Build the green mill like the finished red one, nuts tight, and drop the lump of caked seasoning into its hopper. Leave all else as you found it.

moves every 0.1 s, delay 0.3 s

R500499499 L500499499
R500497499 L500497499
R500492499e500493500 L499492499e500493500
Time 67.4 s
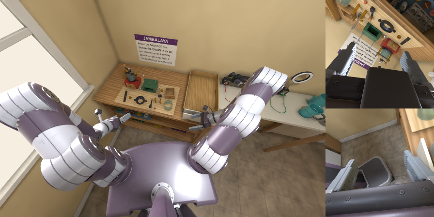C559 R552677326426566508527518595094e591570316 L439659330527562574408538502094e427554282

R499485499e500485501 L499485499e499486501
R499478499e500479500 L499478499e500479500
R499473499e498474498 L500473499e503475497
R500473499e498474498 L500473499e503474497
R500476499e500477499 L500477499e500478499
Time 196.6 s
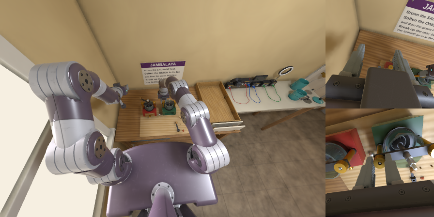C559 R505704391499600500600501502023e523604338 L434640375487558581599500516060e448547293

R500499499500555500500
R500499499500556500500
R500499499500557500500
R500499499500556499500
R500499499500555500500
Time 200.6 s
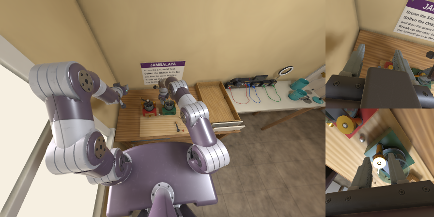C559 R505705391500600500525500597034e522605338 L434640375487558581599500516060e448547293

R501499499500444500500
R501499499500445501500
R500499499500445501500
R501499499500444500500
R501499499500444500500
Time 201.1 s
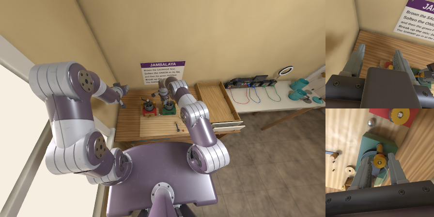C559 R505705391500600500430500572034e522605338 L434640375487558581599500516060e448547293

R500499499500444500500
R500499499500444500500
R501499499500445500500
R501499499500444500500
R501499499500444500500
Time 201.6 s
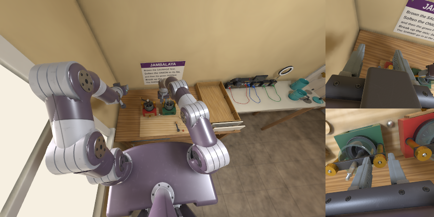C559 R505705391500600501402500478034e522605338 L434640375487558581599500516060e448547293

R500499499500444500500
R500499499500444500500
R501499499500444500500
R501499498500445500500
R501499498500445500500
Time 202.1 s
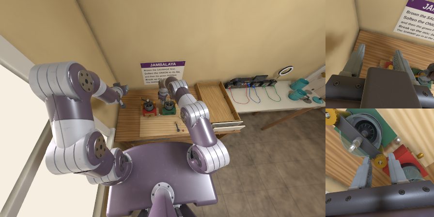C559 R505705391500600501468501405034e522605338 L434640375487558581599500516060e448547293

R500499499500444500500
R500499499500445500500
R500499499500445500500
R501499499500444501500
R501499499500444501500
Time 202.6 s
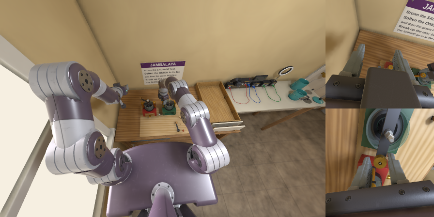C559 R505705391500600501564501423034e522605338 L434640375487558581599500516060e448547293

R501499499500448500475
R501499499500466500500
hold
R501499498500498500500
R501499498500504500500
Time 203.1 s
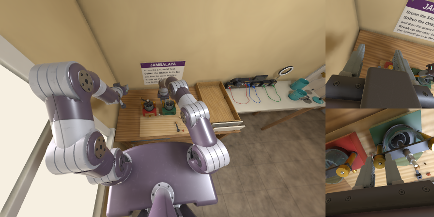C559 R505705391500600500600500502024e523605338 L434640375487558581599500516060e448547293

R501499498500523500500
R501499498500543500500
R501499499500554500500
R500499499500556500500
R500499499500556499500
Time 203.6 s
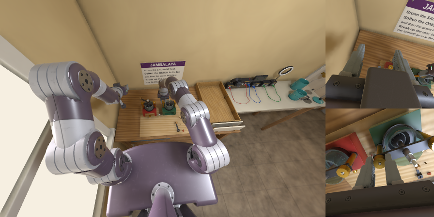C559 R505705391499600500596501472024e523605338 L434640375487558581599500516060e448547292

R500499499500555499500
R500499499500556500500
R500499499501556500500
R500499499501556500500
R500499500500555500500
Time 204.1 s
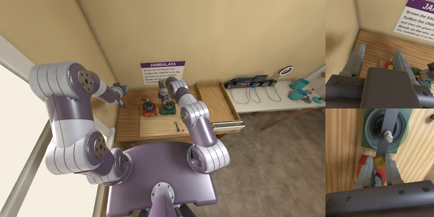C559 R505705391500600500526501404024e522605338 L434640375487558581599500516060e447547293

R500499500500556500500
R500499500501556500500
R500499500501556500500
R500499500501556500500
R500499500501555500500
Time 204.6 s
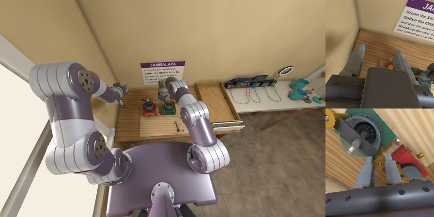C559 R505705391500600500431500427024e522605338 L434640375487558581599500516060e447547293

R500499500501556500500
R501499500500556499500
R501499500500556499500
R501499500501556500500
R501499500501556500500
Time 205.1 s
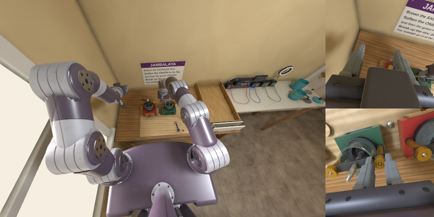C559 R505705391500600500402500520024e522605338 L434640375487558581599500516060e448547293

R501499500501556500500
R501499500500556500500
R502500500500555500500
R502500500500555499500
R502500500500556499500
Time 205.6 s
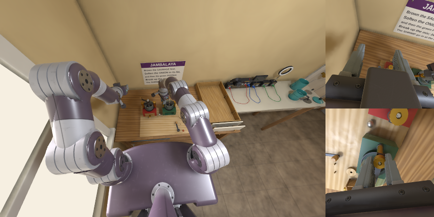C559 R505705391500600500467500594024e523605338 L434640375487558581599500516060e448547293

R502500499500556499500
R502500499501556500500
R502500499501552500500
R501500499500533499500
R501500499500513499500
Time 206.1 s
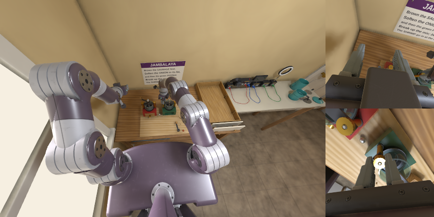C559 R505705391499600500563501578024e523605338 L434640375487558581599500516060e448547293

hold
hold
R501499499500499500510
hold
R501499499
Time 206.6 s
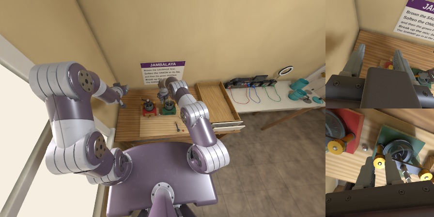C559 R505705391499600500583501556024e523606338 L434640375487558581599500516060e448547293

hold
R501499498500496500500
R501499498500478500500
R500499499500457500500
R500499499500447500500
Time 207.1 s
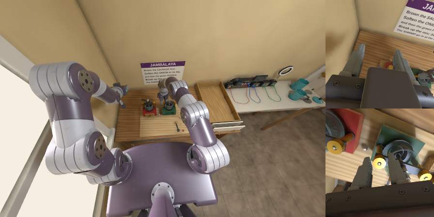C559 R505705391499600500581501558034e523605338 L434640375487558581599500516060e448547292

R501499499500445501500
R501499499500444501500
R501499499500444500500
R501499498500444500500
R500499498500445500500
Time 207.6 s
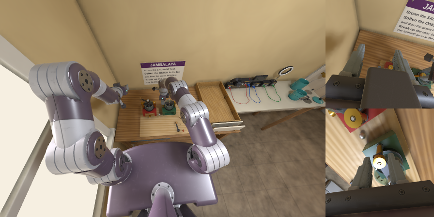C559 R505705391500600500504500600034e523606338 L434640375487558581599500516060e448547293

R500498499500444501500
R501499499500444500500
R501499499500444500500
R501499499499445500500
R501498499499444500500
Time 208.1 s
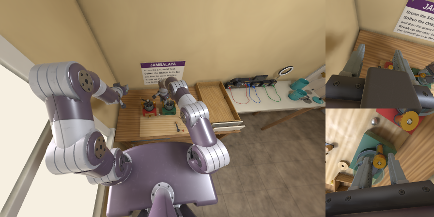C559 R505705391500600500417500556034e522605338 L434640375487558581599500516060e448547293

R501499499500445500500
R500499499500445501500
R500499499500444500500
R501499499500445500500
R501499498500444500500
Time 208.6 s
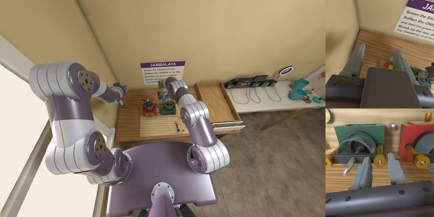C559 R505705391500600500409500458034e522605338 L434640375487558581599500516060e448547293

R501499499500445500500
R500499499500444500500
R500499499500444500500
R501499499500445501500
R501499499500444501500
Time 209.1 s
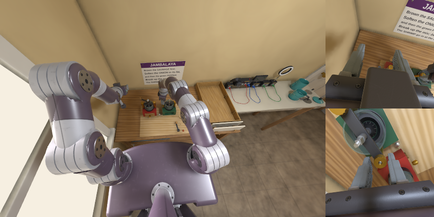C559 R505705391500600501488501401034e522605338 L434640375487558581599500516060e448547293

R501499499500444500500
R500498498500444500500
R500498498500444500500
R500499499500444500500
R501499499500448500476
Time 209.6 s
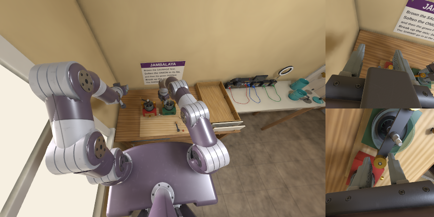C559 R505705391500600500578501438034e522605338 L434640375487558581599500516060e448547293

R501499499500467501500
hold
hold
R501499499500504500500
R501499499500523500500
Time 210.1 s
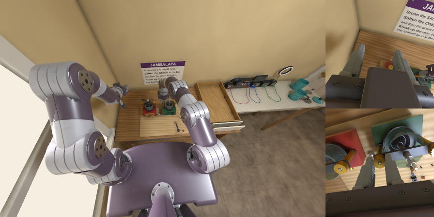C559 R505705391499600500600501504024e523605338 L434640375487558581599500516060e448547293

R501499499500543500500
R501499499501554500500
R501499499501555500500
R500499499500556500500
R500499499500556500500
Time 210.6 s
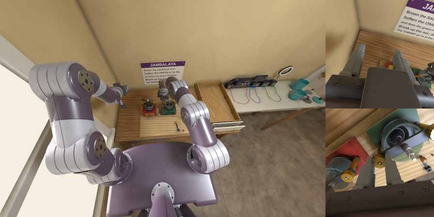C559 R505705391499600501588501453024e523605338 L434640375487558581599500516060e448547293

R500499499500556500500
R500499499500555500500
R500499499500556500500
R500499499500555500500
R500499500500556500500
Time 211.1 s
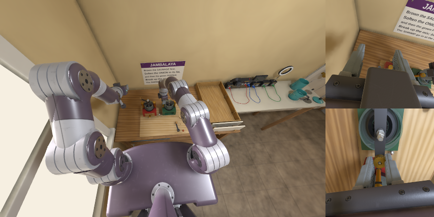C559 R505705391500600501506501400024e522605338 L434640375487558581599500516060e447547293

R500499500500556500500
R501499500500556500500
R501499500500556500500
R501499500501556500500
R501499500501556500500
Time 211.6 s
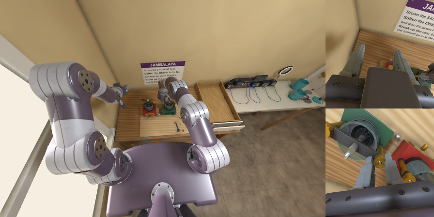C559 R505705391500600500418500443024e522605338 L434640375487558581599500516060e448547293

R501499500501556500500
R501499500500556499500
R501499500500555499500
R501499500501555500500
R501499500501556500500
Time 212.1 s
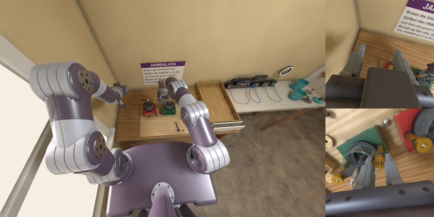C559 R505705391500600500409500541024e522605338 L434640375487558581599500516060e448547293

R501499500501556500500
R501499499500556500500
R501500499500556500500
R501500499500556499500
R501500499500555499500
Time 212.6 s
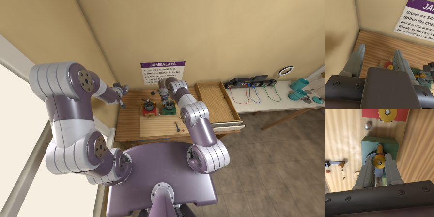C559 R505705391500600500486500599024e523605338 L434640375487558581599500516060e448547293

R501500499500556499500
R501500499501553500500
R501500499501533500500
hold
R501499499500502500500
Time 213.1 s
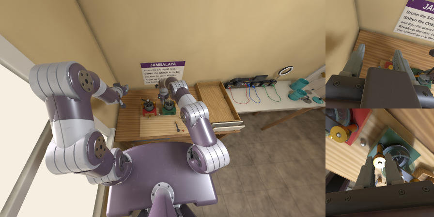C559 R505705391499600500576501565024e523605338 L434640375487558581599500516060e448547293

hold
R501499499500500500510
hold
R501499499500496500500
R500499499500477500500
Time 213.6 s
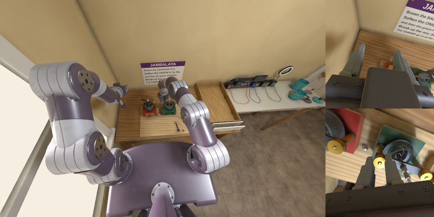C559 R505705391499600500583501556034e523605338 L434640375487558581599500516060e448547293

R500499499500457500500
R501499498500447500500
R501499498500444500500
R501499499500444500500
R500499499500444500500
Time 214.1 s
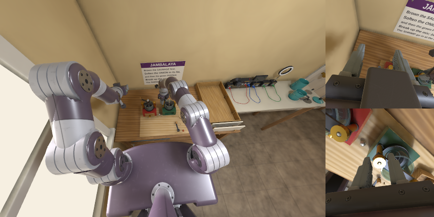C559 R505705391500600500544500590034e523605338 L434640375487558581599500516060e448547293

R501499499500444501500
R501499499500444501500
R501499499500445500500
R500499499500444500500
R500499499500444500500
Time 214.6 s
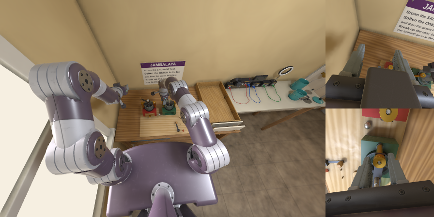C559 R506705391500600500446500584034e523605338 L434640375487558581599500516060e448547293

R501499499500444500500
R501499498500445500500
R501499498500445500500
R501499499500444500500
R501499499500444500500
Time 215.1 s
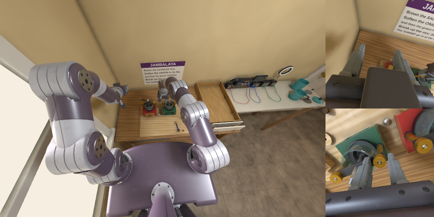C559 R505705391500600501400500499034e522605338 L434640375487558581599500516060e448547293

R500499499500444500500
R500499499500444500500
R501499499500445500500
R501499499500444500500
R501499499500444500500
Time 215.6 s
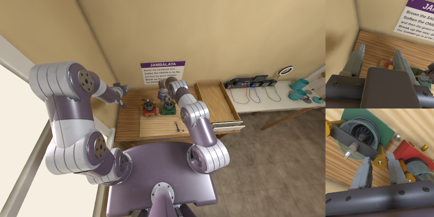C559 R505705391500600501449501414034e522605338 L434640375487558581599500516060e448547293

R500499499500444500500
R500499498500444500500
R500499498500445500500
R501499499500445500500
R501499499500444500500
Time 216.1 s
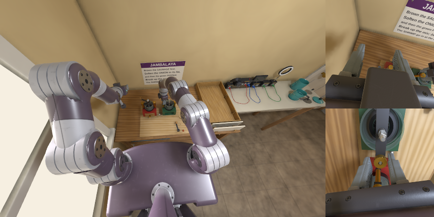C559 R505705391500600501548501412034e522605338 L434640375487558581599500516060e448547293

R501499499500445501500
R500499499500449501476
R501499499500467500500
R501499499500487500500
hold
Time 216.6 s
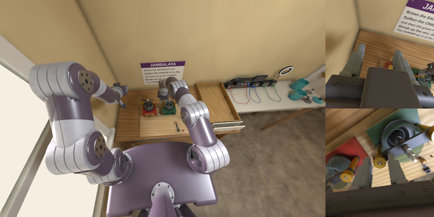C559 R505705391499600500600501492034e523605338 L434640375487558581599500516060e448547293

R501499499500504500500
R501499499501523500500
R501499499501543500500
R501499499500554500500
R500499499500556500500
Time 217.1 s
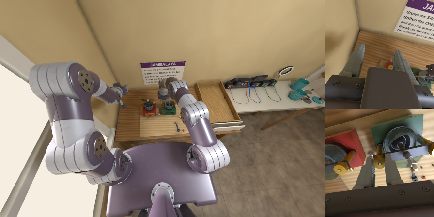C559 R505705391499600500600501490023e523605338 L434640375487558581599500516060e448547293

R500499499500556500500
R500499499500556500500
R500499499500555500500
R500499499500555500500
R500499499500556499500
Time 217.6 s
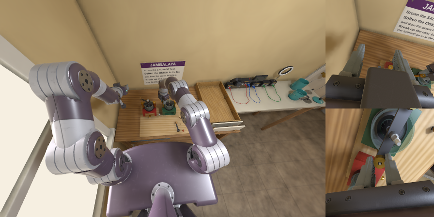C559 R505705391499600501545501411023e522605338 L434640375487558581599500516060e447547293

R500499499500556499500
R500499500500556500500
R500499500501556500500
R500499500501555500500
R500499500501556500500
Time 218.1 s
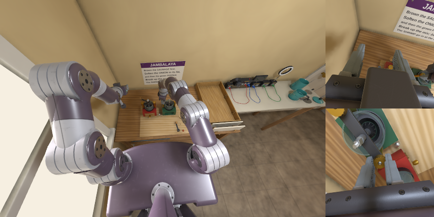C559 R505705391501600500447501415023e522605338 L434640375487558581599500516060e447547293

R501499500501556500500
R501499500501554500500
R501499498500489500500
hold
hold
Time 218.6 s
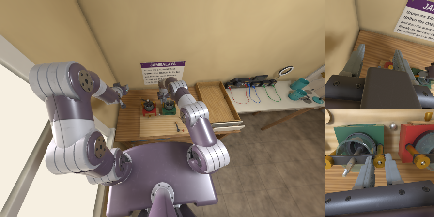C559 R505705391501600500400501498025e522606338 L434640375487558581599500516060e448547293

hold
hold
R501499499500508500500
R501499499500516500500
R501499499500520500500
R501499499500521500500
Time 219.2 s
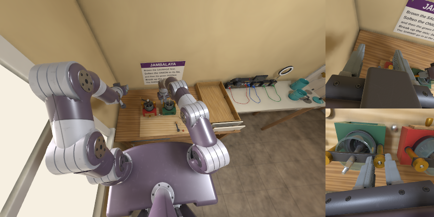C559 R505705390501600500404501471023e522605338 L434640375487558581599500516060e448547292

R501499499500520500500
R501499499500520500500
R501499499500520500500
R501499499500519500500
R501499498500519499500
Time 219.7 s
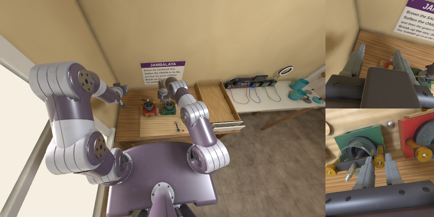C559 R505705391500600500400500505024e522606338 L434640375487558581599500516060e448547293

R500499498500519499500
R500499499500513500500
hold
R501499499
hold
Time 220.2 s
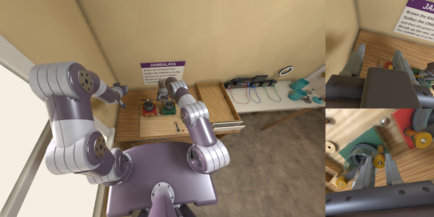C559 R505705390501600499407501538024e522606338 L434640375487558581599500516060e448547293

R501499499501500500516
hold
hold
hold
R500498499
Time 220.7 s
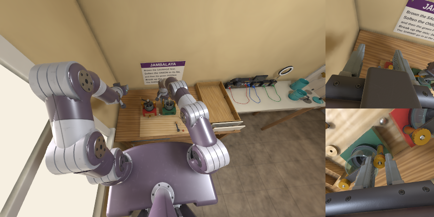C559 R505705391501600500408501540040e522606338 L434640375487558581599500516060e448547293

R501493498
R502488495500497500500
R507484487500491500500
R512483479500483500497
R520486468499474500500
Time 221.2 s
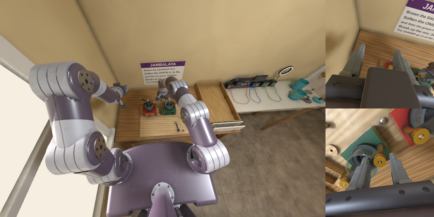C559 R506703390501600500408501538040e522603337 L434640375487558581599500516060e448547292

R527492460499466500500
R534497461499461501500
R540499468499460500500
R546500477499460500500
R550503485499459500497
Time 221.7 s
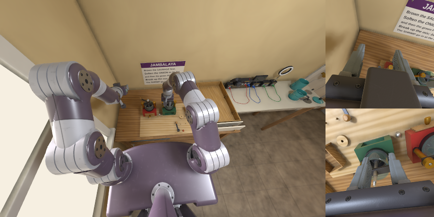C559 R517698374500600501401500489037e528586333 L434640375487558581599500516060e448547293

R552509493499459500500
R551515499500459500500
R549521504501459500500
R547526507501460499500
R546528510500460499500
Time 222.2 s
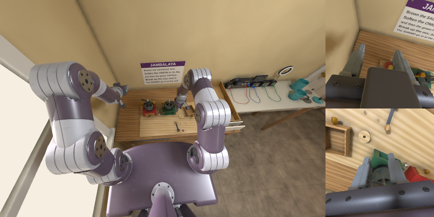C559 R542701368499600500434499425034e544584333 L434640375487558581599500516060e447547293

R546529511500460499500
R543527510501463499500
R539524508501466500500
R528517506501475500500
R518511504501483499500
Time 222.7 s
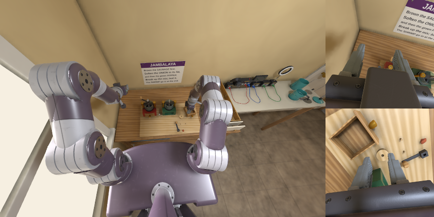C559 R566716373500600500500500400034e559599337 L434640375487558581599500516060e447547293

R508505501
R502501500
hold
R500499499500500500500
hold
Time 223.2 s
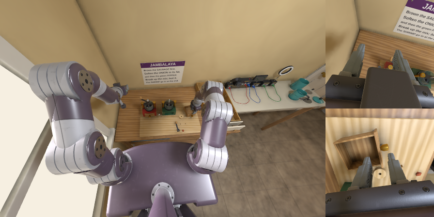C559 R574721375500600500526500404034e565606337 L434640375487558581599500516060e447547293

R500499499
hold
hold
R499499499
hold
R499499499
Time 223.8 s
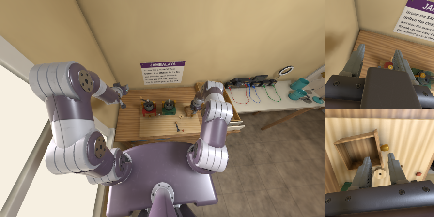C559 R574721375500600500527500404034e565606337 L434640375487558581599500516060e447547293

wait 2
R500503499
R500508499501499500500
R501515499
R502520500
R502521499
R501517499
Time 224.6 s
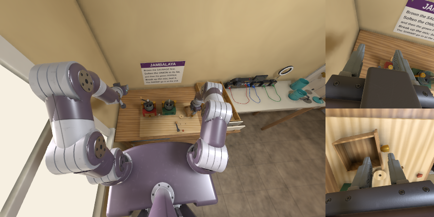C559 R574725375500600501527501404034e565609338 L434640375487558581599500516060e447547293

R500510499
R499505499
R499502499
R500500499500499500500
hold
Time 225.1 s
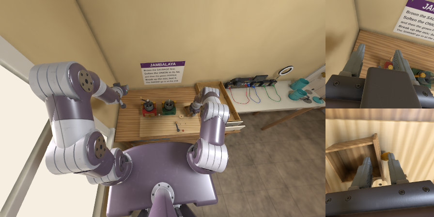C559 R575733375500600501527501404034e565617338 L434640375487558581599500516060e447547293

hold
hold
R499499499500500500466
hold
hold
hold
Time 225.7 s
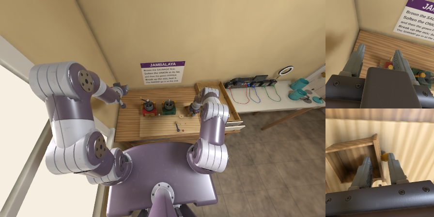C559 R575734375500600500528500404029e565618338 L434640375487558581599500516060e447547293

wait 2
R499492498
R498485496
R494478491500501500500
R489475483500502500500
R481476472500503500500
